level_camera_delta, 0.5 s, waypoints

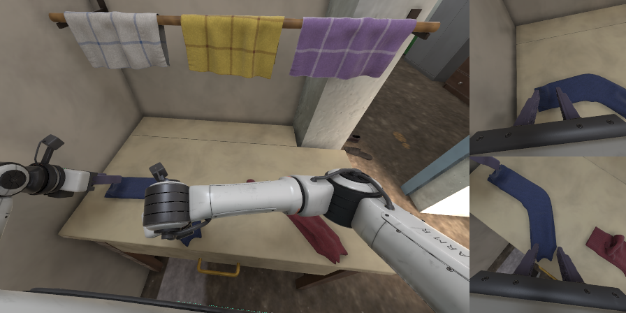R -131 482 191, -14 95 30, 92 1 38, 48. L -408 478 325, 8 82 57, 99 1 -15, 44. Base. Head 6 49. Camera 1337, 0 75 66, 100 0 0

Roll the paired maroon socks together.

R580502493487552503497 L553488487500538500500 B500500500
